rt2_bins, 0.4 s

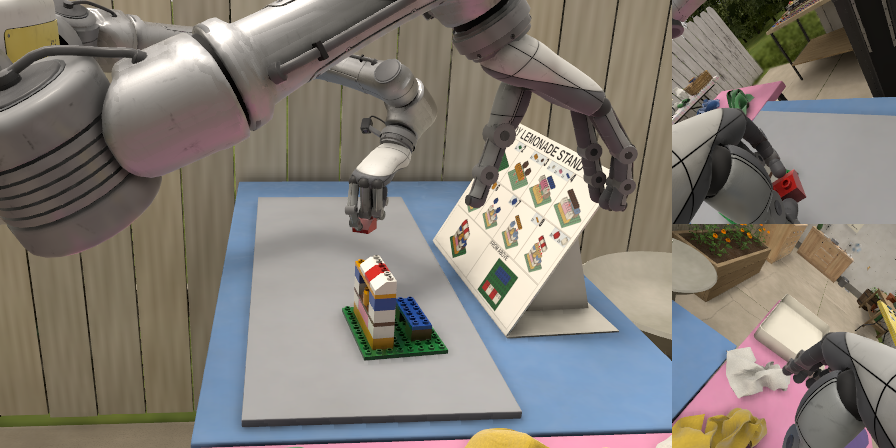R 689 -399 353, 0 0 -100, 100 0 0, 104, tips 9 -10 133, 25 112 135, 7 113 135, -11 113 131. L 600 129 126, -6 -9 -99, 59 80 -10, 14, tips 16 -30 122, 18 -71 124, 7 -49 68, -11 -46 61. Base. Camera 447 -998 538, 9 94 -34, 100 -8 2

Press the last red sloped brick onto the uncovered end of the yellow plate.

0 128 128 128 128 128 128 0 128 128 128 128 128 128 128 128 128 128 128 128 125 75 134 125 130 34 255 128 128 128 128 128 128 128 128 128 128 128 128 128 128 128
